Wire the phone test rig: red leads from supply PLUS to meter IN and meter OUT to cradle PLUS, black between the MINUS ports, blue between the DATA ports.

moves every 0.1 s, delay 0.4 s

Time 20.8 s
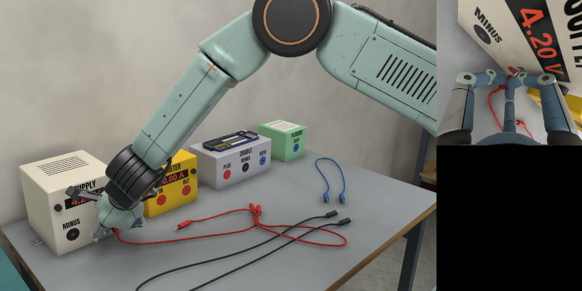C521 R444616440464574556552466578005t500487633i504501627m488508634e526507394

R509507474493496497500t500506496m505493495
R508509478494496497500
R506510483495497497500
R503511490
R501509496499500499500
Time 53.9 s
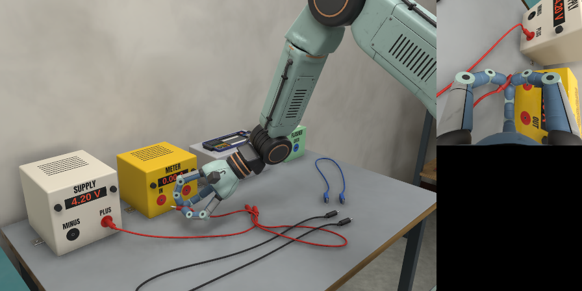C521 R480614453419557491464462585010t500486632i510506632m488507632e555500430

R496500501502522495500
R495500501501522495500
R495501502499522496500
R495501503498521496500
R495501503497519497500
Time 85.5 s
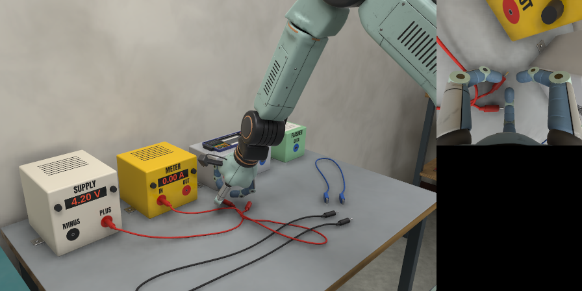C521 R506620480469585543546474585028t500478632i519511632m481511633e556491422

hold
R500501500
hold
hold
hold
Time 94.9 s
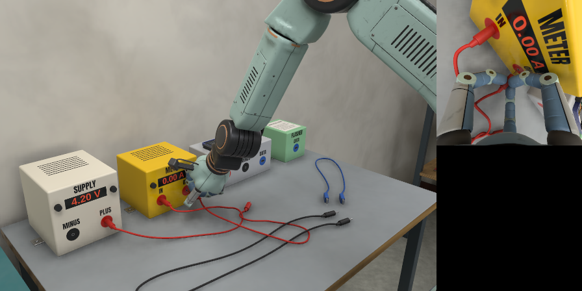C521 R486617475460576551543467584007t500487633i506504629m489508633e548495418

R499500502i499499500m506494495
R498500502t500506496i498499499m507493494
R498500502i497499499m508493494
R497500502t500507496m509493493
R497500503
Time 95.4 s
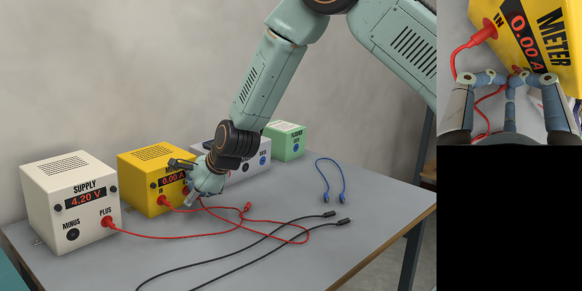C521 R486618476460577550543467584007t500487633i506504629m489508633e547495418

Ri500499501
hold
hold
hold
hold
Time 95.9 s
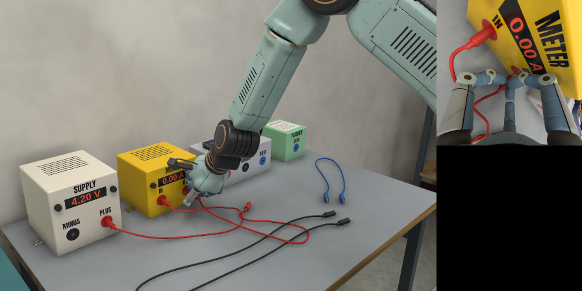C521 R486617476460576551543467584005t500487633i504503627m489508634e547496418

Rt500507495i502500503
hold
hold
hold
R500501500
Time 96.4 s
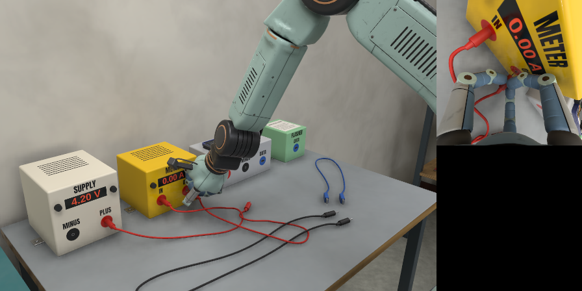C521 R486617476459576551544467584004t500487634i503502627m490509634e547496418

R501501499
R501500498
Rt500506495i505502505m505492494
hold
Ri505502505
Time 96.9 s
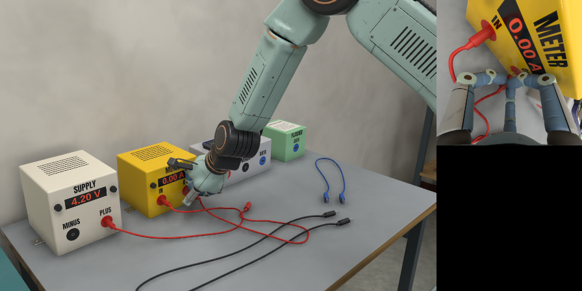C521 R486617476460576551544467584004t500487634i503502627m490509634e547495418

Ri502501503
hold
Ri499500499
hold
hold
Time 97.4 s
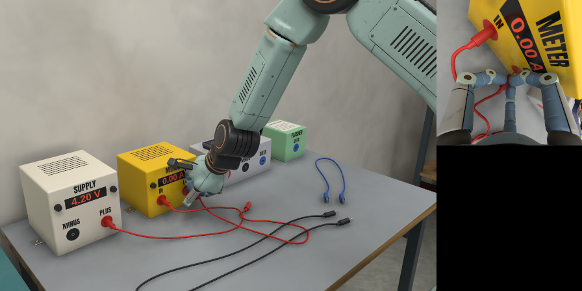C521 R486617476460576551543467584007t500487633i508504631m490509634e547495418

hold
hold
hold
R501499499
R501498499i499499500m505493495
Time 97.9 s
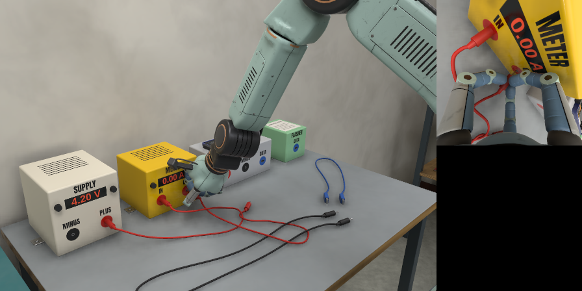C521 R486617476460576551543467584007t500487633i508504630m490508633e547495418

R501497499
R501497499
R501498500
R500499500
hold
hold
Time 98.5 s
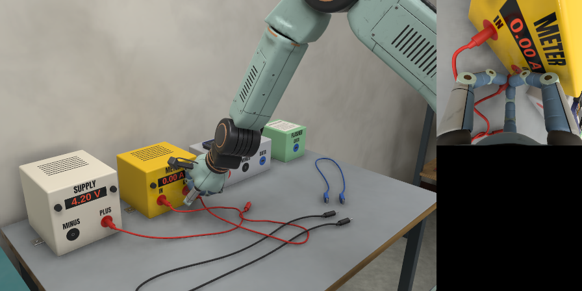C521 R486616475460576551543467584007t500487633i508504630m490509633e548494417

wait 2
Rt500506496i498500500m504493496
hold
R500501501
hold
R499501501
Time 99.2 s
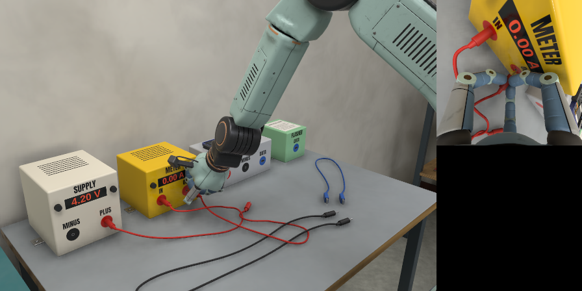C521 R486616475460576551543467584007t500487633i508503630m490508634e548494417

R499501502
R499501502
R499500502
R498500502i498499498m505493495
R498500502t500507495i497499498
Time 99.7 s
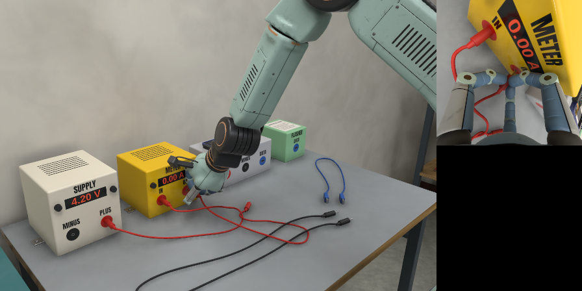C521 R486616476460576551543467584007t500487633i507504630m490508634e548494417

R497500503i497498498m507492494
Rt500508494
R497500503i500499500m507492493
Ri501500501
Ri502500502
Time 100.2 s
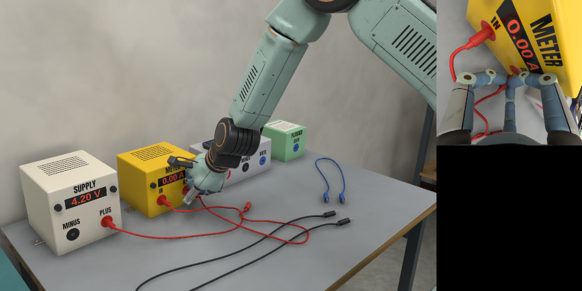C521 R486616476460576551543467584005t500487633i505503628m489508634e548495418

R498501503499500499500
hold
hold
R498501504500500500500
R498502503501500501500
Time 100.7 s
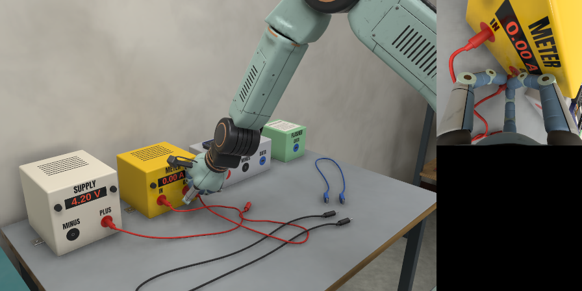C521 R486616476459576551544467584004t500487633i503503627m489508634e548495418

R499502503503500502500i503500503m507491493
R499502502503500502500
R499502501503500502500
R500501501503500502500
hold
hold
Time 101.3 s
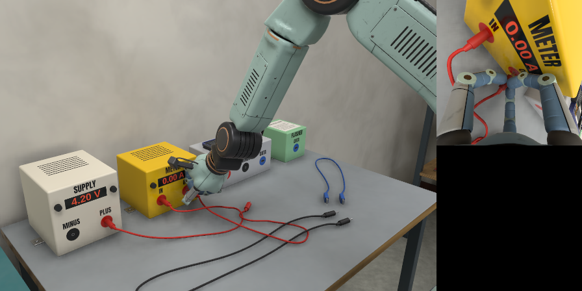C521 R485616477457573554545466583005t500487634i504502628m489508634e547496418

R499500500i500500501
hold
hold
hold
R499501500504503504500t500511491i496497497m511488489
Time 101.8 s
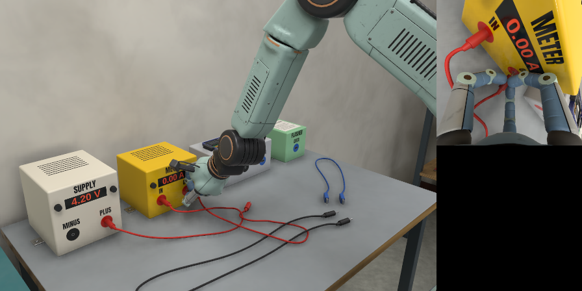C521 R485617477455569556546464581006t500487634i506502629m489508634e547497418

R499501500508505508500t500513490i494496496m513487487
R499500500510504510500t500512491i495497497m511488489
R499499501511502510500t500510492i499499500m509489491
R498500501511500510500t500511491i499499501m511488489
R498501501511500509500i500500501
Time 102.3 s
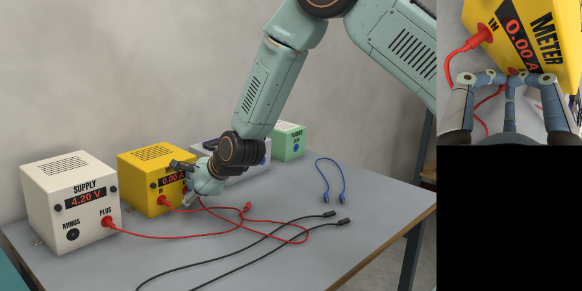C521 R485617477454565560550463578006t500487633i505503629m489508634e545499418

R499501501510500509500i500500501m510489490
R499501502510500509500i498499499m511488489
R498500503506500506500m510488490
R497500503t500511492
Rt500512491i496497498m511487489
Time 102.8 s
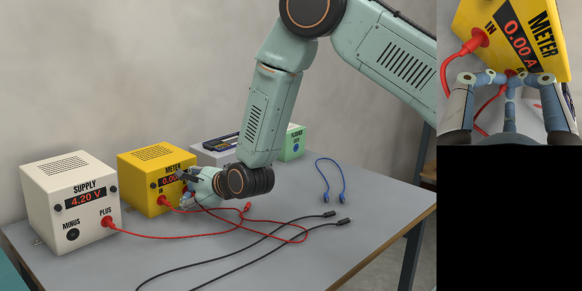C521 R484616477447546571558458570005t500487634i505502629m489508634e540505419

Rt500513491i495496497m513487488
Rt500513490i494496496m514487487
hold
Rt500510493i496497497m511490491
R499500501t500504498i498499499m504496497
